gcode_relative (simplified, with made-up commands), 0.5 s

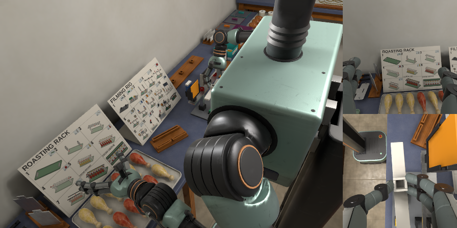R 388 -456 229, 1 41 -91, 100 0 1, 16, tips 0 -16 144, 12 17 146, -12 17 146. L 452 237 384, 98 -7 -18, -10 -99 -11, 126, tips 0 75 145, 12 -74 147, -12 -74 147. Base. Camera -2 448 1000, 43 -58 -69, -85 -51 -11

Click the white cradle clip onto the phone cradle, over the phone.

T1 G91 G1 X36.5 Y-83.3 Z58.4 A0.6 B-1.9 C-3.8 S0.6
